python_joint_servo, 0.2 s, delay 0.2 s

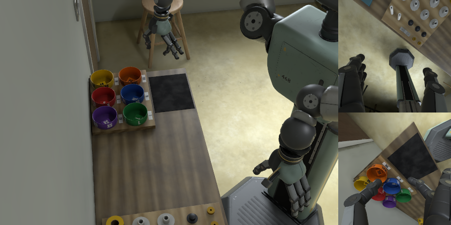R joints 39 133 -78 116 -40 19 -27, 195 -641 1002, 17 1 -99, -39 92 -5, 58, tips 0 -39 145, 23 102 130, 0 37 146, -23 102 129. L joints 144 35 -123 118 -72 38 -104, 448 185 1183, 0 0 -100, 0 -100 0, 126, tips 0 76 145, 23 -74 147, 0 -74 147, -23 -74 147. Torso joints 779. Base. Camera 1073 473 2172, -43 -51 -74, -76 65 0
right.servo_j([0.673, 2.329, -1.353, 2.024, -0.696, 0.334, -0.471])
right.gripper.move(0.058)
right.move_thumb(0.000, -0.039, 0.145)
right.move_index(0.023, 0.102, 0.130)
right.move_middle(0.000, 0.037, 0.146)
right.move_ring(-0.023, 0.102, 0.129)
left.servo_j([2.512, 0.618, -2.139, 2.058, -1.260, 0.669, -1.814])
left.gripper.move(0.126)
left.move_thumb(0.000, 0.076, 0.145)
left.move_index(0.023, -0.074, 0.147)
left.move_middle(0.000, -0.074, 0.147)
left.move_ring(-0.023, -0.074, 0.147)
torso.move(0.779)
base.move(0.000, 0.000, 0.000)

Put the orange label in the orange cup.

finish()
